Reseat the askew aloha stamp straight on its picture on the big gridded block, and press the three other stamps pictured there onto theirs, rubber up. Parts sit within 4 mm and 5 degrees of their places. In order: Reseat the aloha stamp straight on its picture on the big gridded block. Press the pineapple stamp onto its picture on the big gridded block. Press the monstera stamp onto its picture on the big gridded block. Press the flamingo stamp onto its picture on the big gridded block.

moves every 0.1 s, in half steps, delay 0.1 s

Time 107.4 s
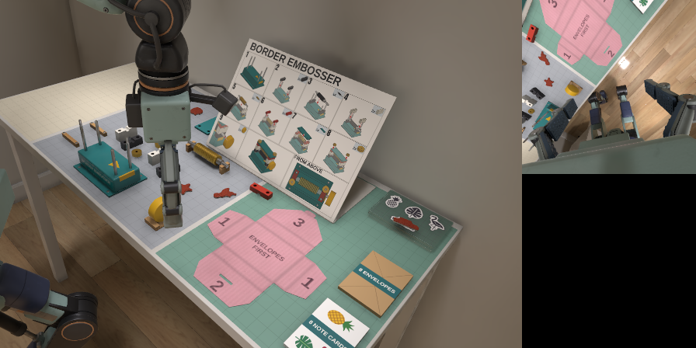C537 R477603378501600500520500402138e393507380

hold
B502499502
B506495509
B512489518
B518484527
B523480535
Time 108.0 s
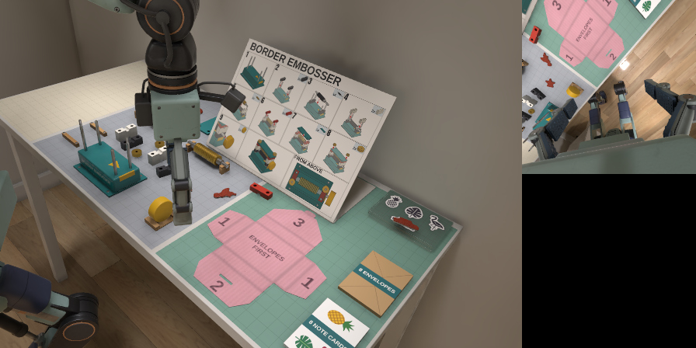C537 R481603380501600500524500403138e395507379

B528476542
B533472549
B537470553
B540467558
B541467559
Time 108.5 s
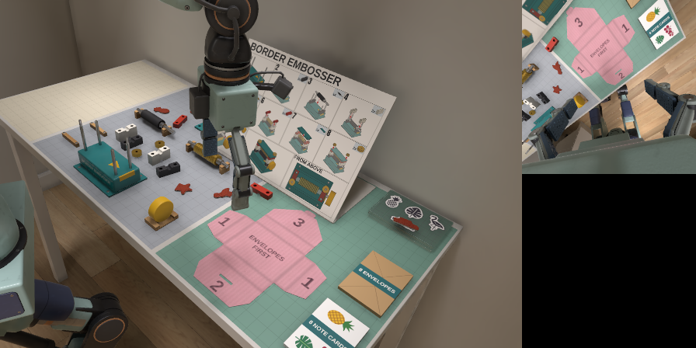C537 R499603390501600500541500409138e414507374

B541466561
B542466562
B541467560
B538469556
B535470553
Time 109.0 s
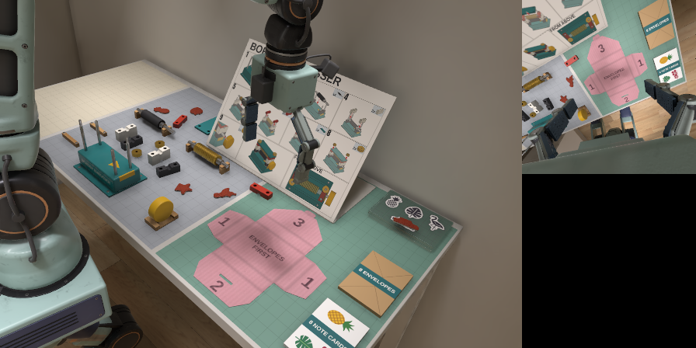C537 R519603408501600500560500420138e440507373

B532473548
B529476542
B523481534
B517485525
B511490517
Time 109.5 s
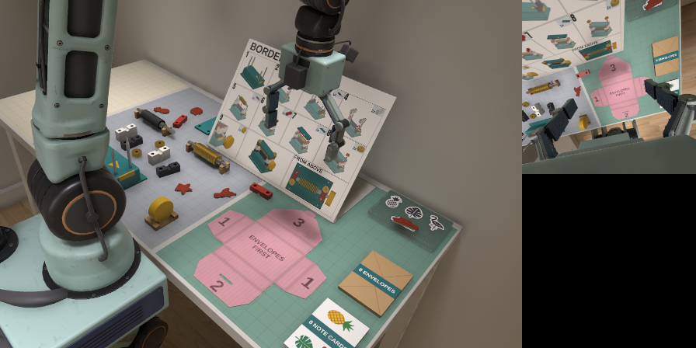C537 R531603422500600500572500431138e459507376

B505495508
hold
hold
hold
hold
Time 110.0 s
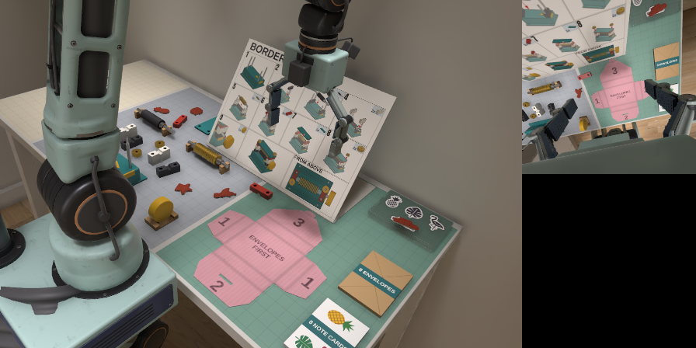C537 R532603424501600500574500432138e463507377

R518508499500486500460
R538518498500470500460
R555528496500454500460
R560530496500446500460
R566532496500440500460
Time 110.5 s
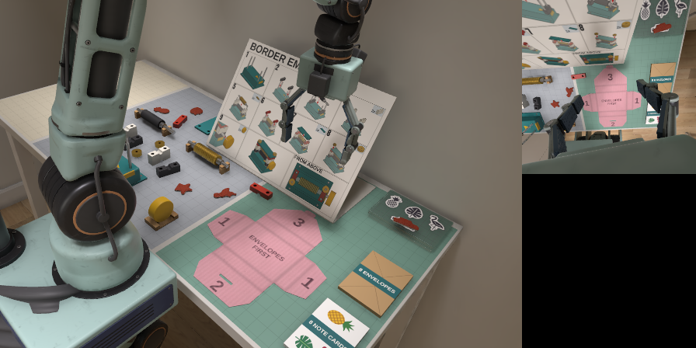C537 R541607424500600500589500454108e468508380

R571534496500440500460
R571534496500440500460
R568532497501440498464
R568532497501438498500
R569532495500440500500
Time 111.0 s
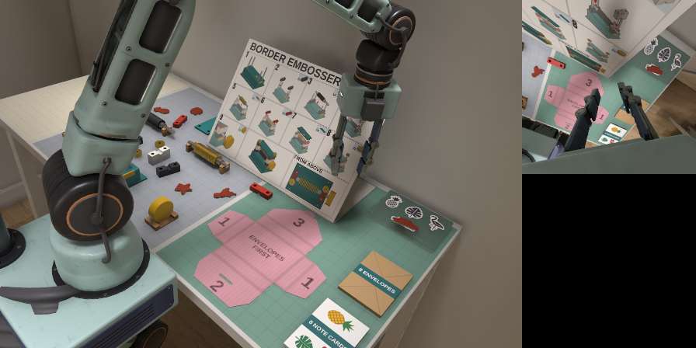C537 R560616423500600500600500509036e485515386

R569534495502438501500
R569534495503438499500
R568532497501440498500
R570534498501440498500
R569536495501440498500
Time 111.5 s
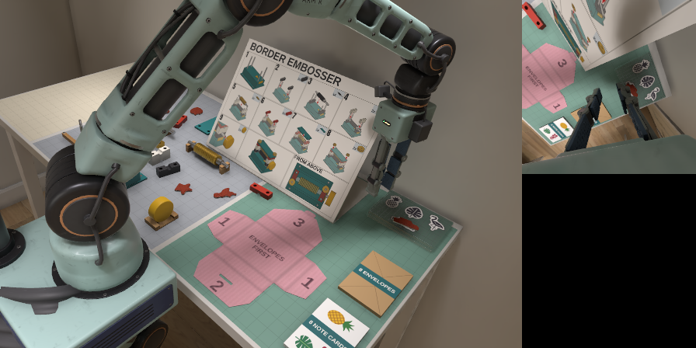C537 R578625422499600500579501561036e502525387

R565536494501442498500
R555536496501456498500
R544534498501474498500
R526526500501488498500
R513520499
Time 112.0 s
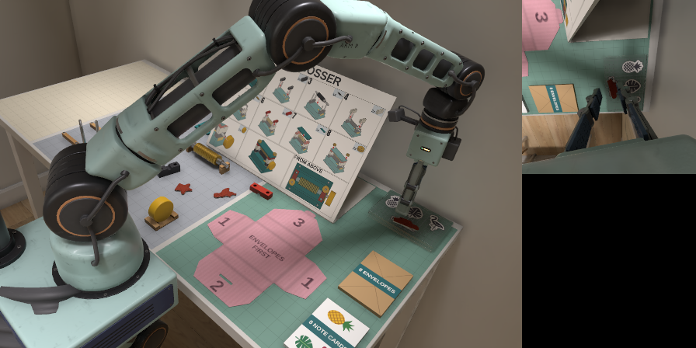C537 R593634421499600500549501587036e516538387

R503510499
hold
R500500500
hold
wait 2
R504512501
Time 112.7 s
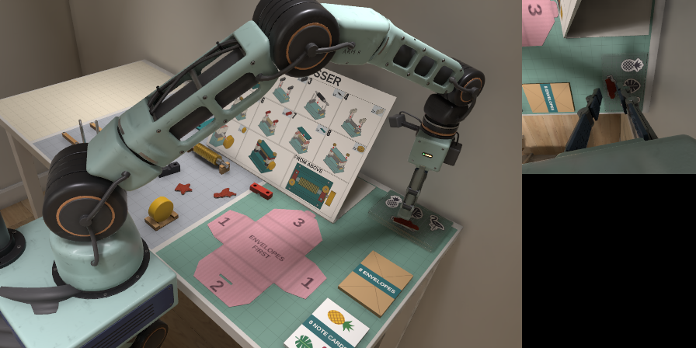C537 R594636420500600500549500587036e518540387

R508524501
R508532501
R506530500
R504526500500502500500
R503522499
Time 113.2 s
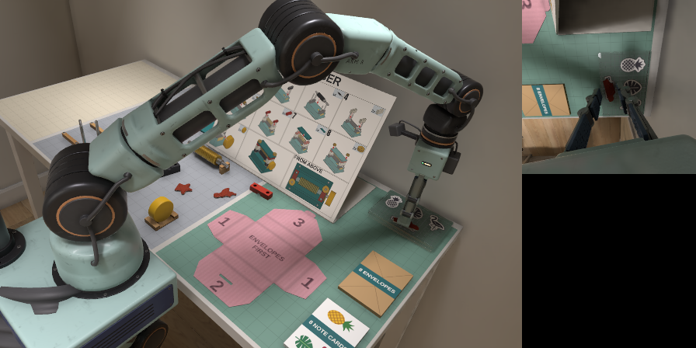C537 R596642421500600500549500587036e520543388

R500518500
R500510500
R498508499
hold
hold
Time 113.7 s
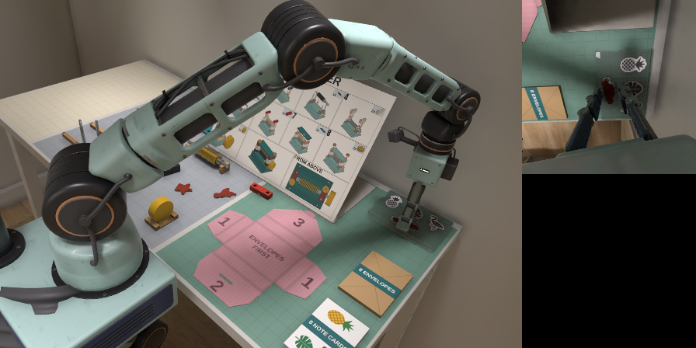C537 R596645421500600500550500587036e521544388

R500508500500500500464
hold
hold
hold
hold
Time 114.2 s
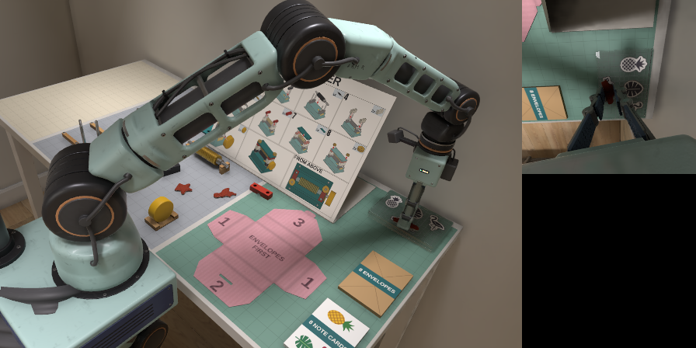C537 R596645421501600500550499587021e521544388

hold
R498504499499502502500
R498498499499506502500
R497490501499514502500
R497482503500524500500
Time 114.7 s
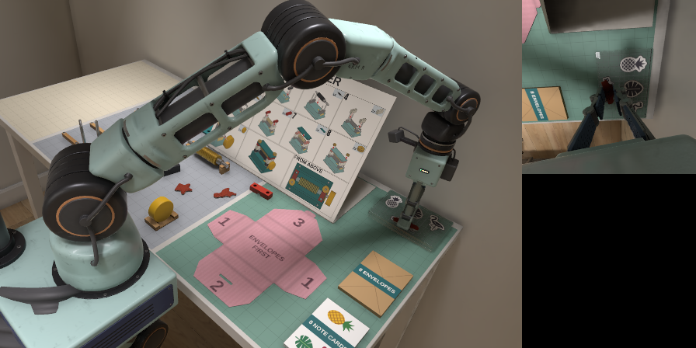C537 R596645421500600500552500586020e521544388

R496480505498526499500
R496484505498522499500
R499488504500514500500
R499490502
R500494500500502500500
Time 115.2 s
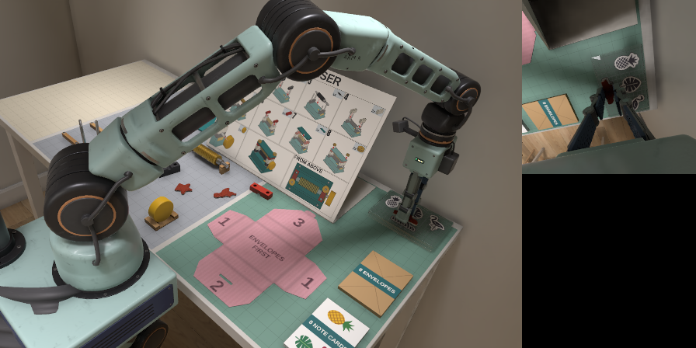C537 R595641422500600500567500574020e519542390

hold
hold
R500510500500502500500
R500518500
R500522500500502500500
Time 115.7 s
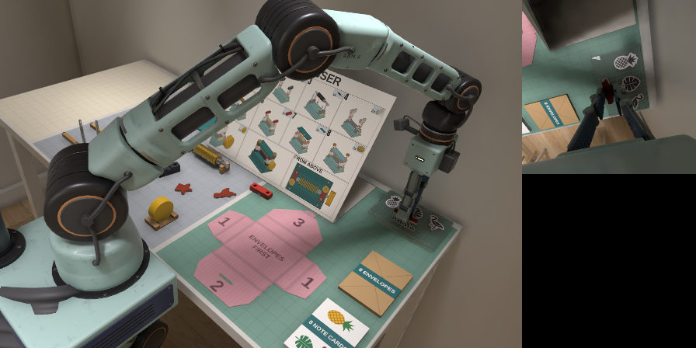C537 R595641422500600500568500573020e519542390

R501518498500502500500
R500514500
R500510500
hold
hold
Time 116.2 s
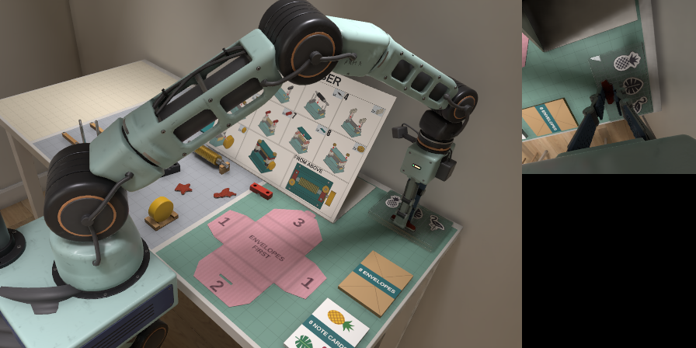C537 R595645422500600500569500572020e520544390

R500500500500500500510
R500500500500500500508
hold
R500502500
R500500500
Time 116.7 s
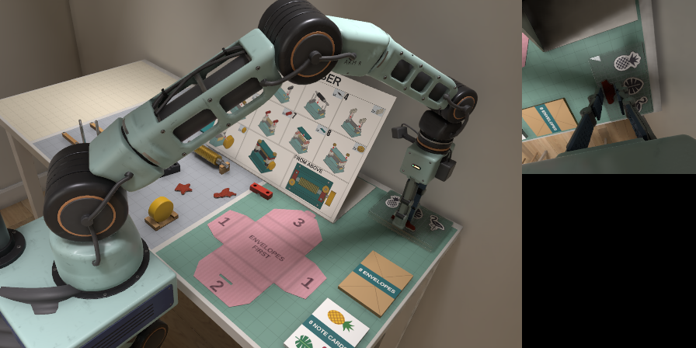C537 R595645421500600500569500572028e520544390

R500492500
R500484500
R500486500
hold
hold
R500500500500500500471
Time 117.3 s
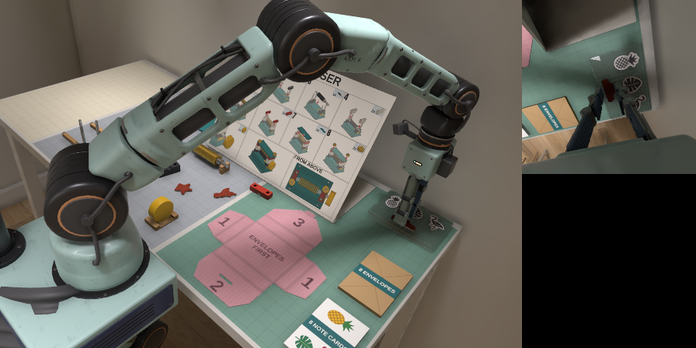C537 R595643421500600500569500572028e519543390

hold
hold
hold
hold
hold
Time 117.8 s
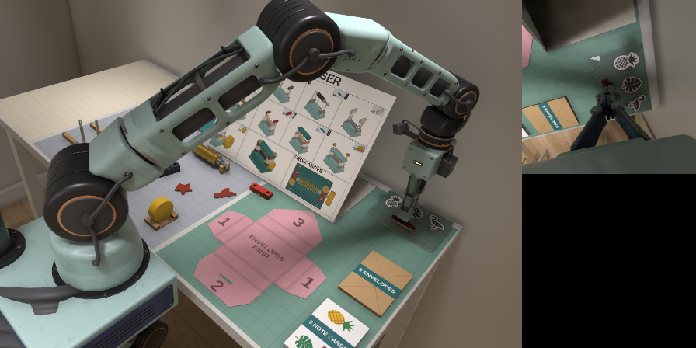C537 R595643421500600500569500572000e519543390

hold
R501504496
R502506494
R502508494
R501508498
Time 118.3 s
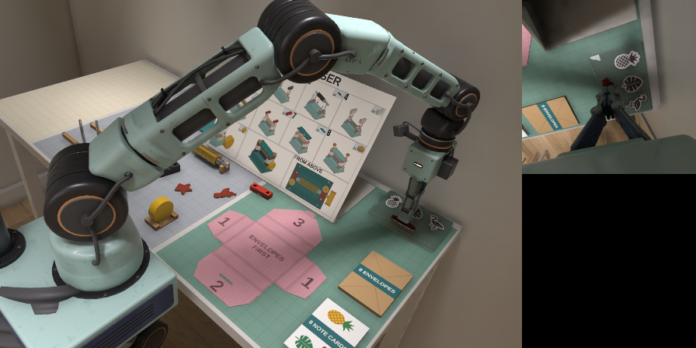C537 R595644421500600500569500572000e519543390

R500514500
R500522500
R500522500
hold
R500514500
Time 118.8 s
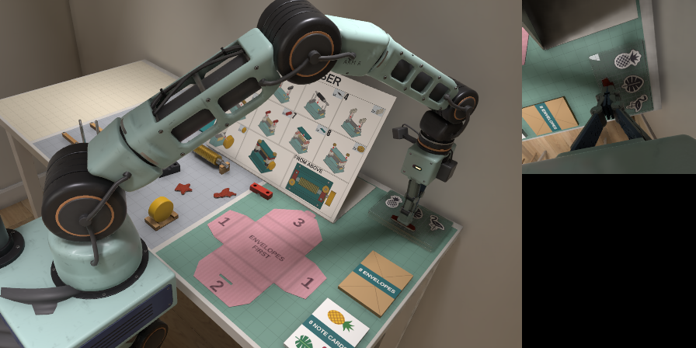C537 R595645421501600500569499572000e520544389

R500504500
R500492500
R500484500
R499484502
hold
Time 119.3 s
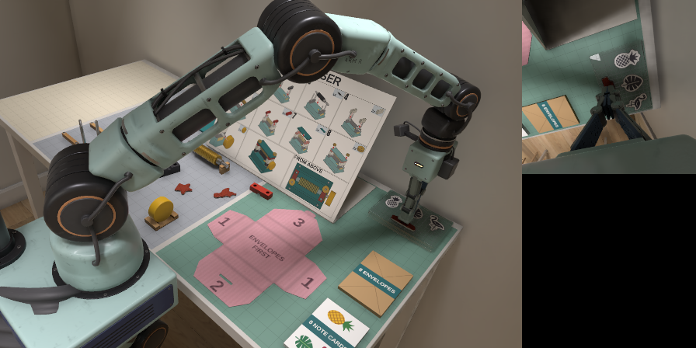C537 R595643420500600500569500572000e519543389

hold
hold
R499480497500500500540
R494462493500500500540
R477454482500498500540
R455462467500496500533
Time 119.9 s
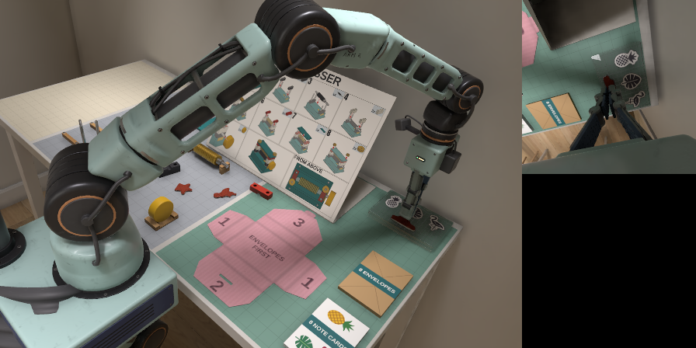C537 R595638420500600500569500572008e518541389

R434472450500496500500
R420484437499496502500
R408494433499494502500
R402498437501492503500
R396500458499494502500
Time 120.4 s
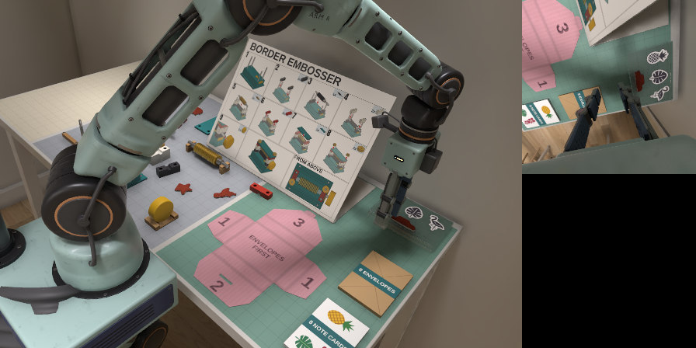C537 R577632407501600500566500575041e502523379

R388500485499494502500
R389500524499492502500
R401500553499494502500
R408500573499494502500
R410500578499492502500
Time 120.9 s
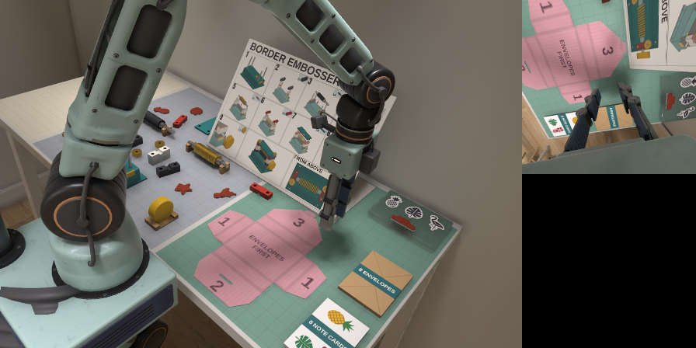C537 R548632407501600500561499579041e482512376

R413500577499494502500
R414500580499494502500
R414500580499494502500
R412500579501494503500
R412500579501492503500
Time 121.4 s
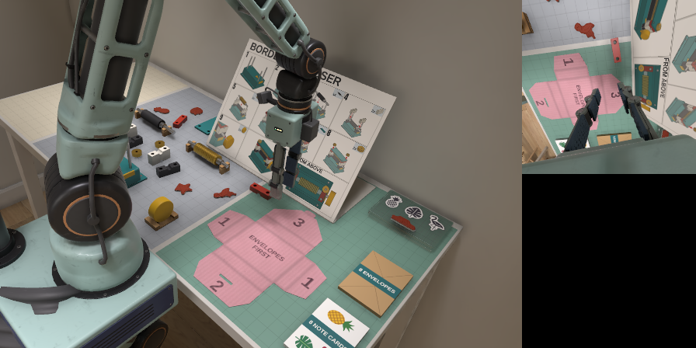C537 R524632428501600499556500583041e473509381

R412500579502492501500
R417500579502494501500
R415500578502494501500
R413500582499494502500
R414502580499494502500
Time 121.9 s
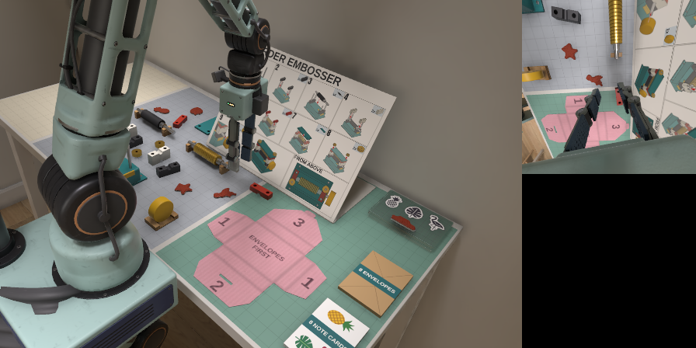C537 R500632450501600500551500586041e469510387

R411502581502492501500
R415500578502492501500
R414500580502494501500
R414500580502494501500
R414500580502494501500
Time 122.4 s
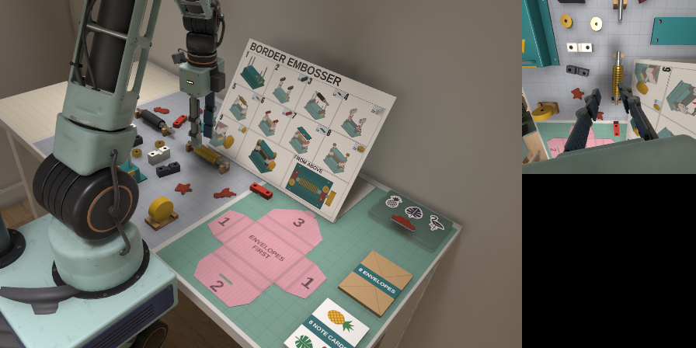C537 R477632472500600499545500589041e469514400

R420500582502494501500
R424502592502492501500
R435502597500492500500
R447500606500494500500
R458502610502494501500
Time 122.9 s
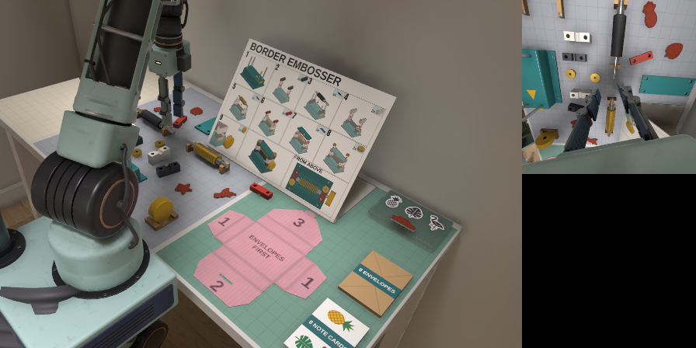C537 R456632496500600499539501592041e466524418

R466502611502494501500
R471504609502494501500
R476510598504494501500
R479518584504494501500
R487526559
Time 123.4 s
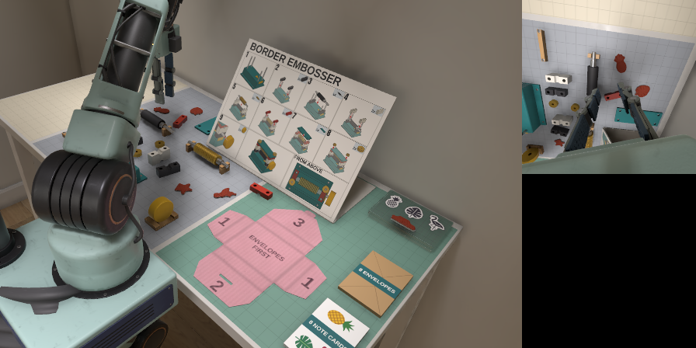C537 R446633525500600499534501594041e460545441

R492534540503498499500
R498532521
R499524508
R502512501
hold
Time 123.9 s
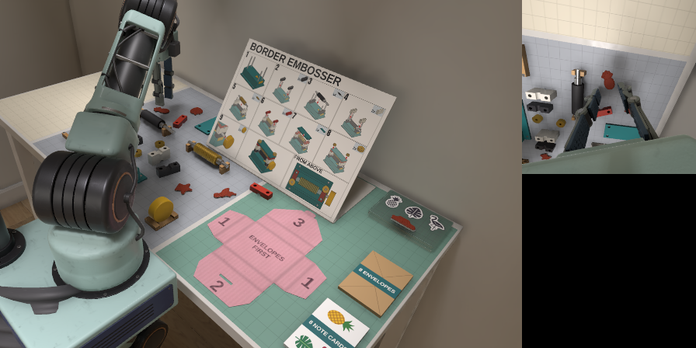C537 R444641534500600499532501595041e456558448

hold
hold
R497516501
R497530503
R497536501
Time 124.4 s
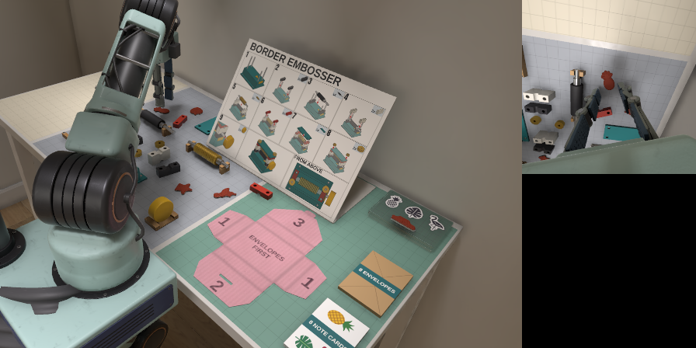C537 R444642534500600500532500595041e457558448

R499528502
R500520500
R500516500
R500508500
hold
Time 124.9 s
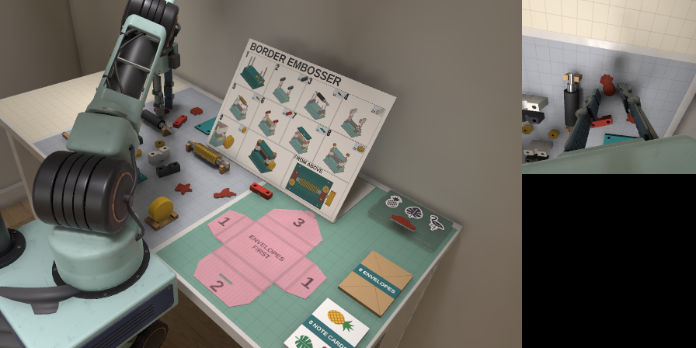C537 R444650534500600500532500595041e457561450

hold
R500504500500500500460
hold
hold
hold
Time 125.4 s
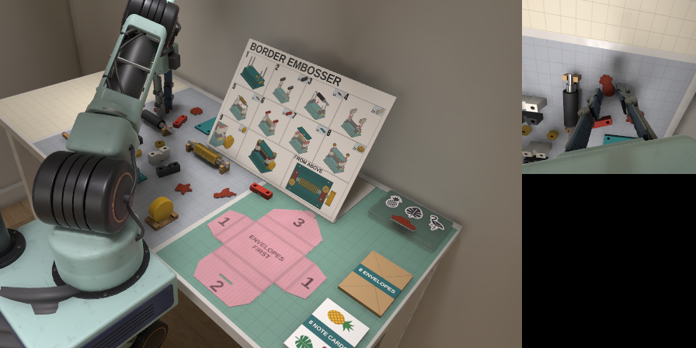C537 R444650534500600501532499595029e457561449

hold
hold
R499494497
R499480497
R499460497500502500500
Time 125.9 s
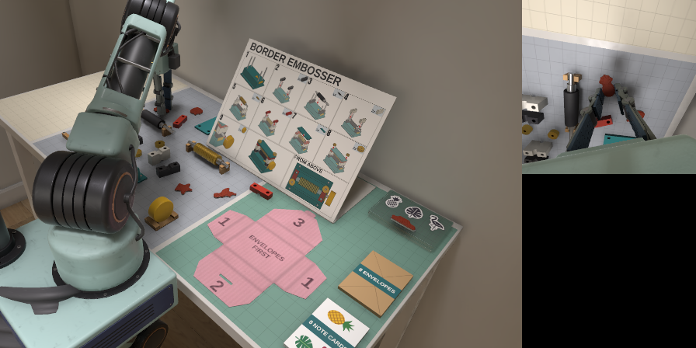C537 R444649534500600500532500595026e457561449

R501444492500504500500
R507436471500510500500
R515440446500518500500
R521454420500524500500
R528474399497528501500
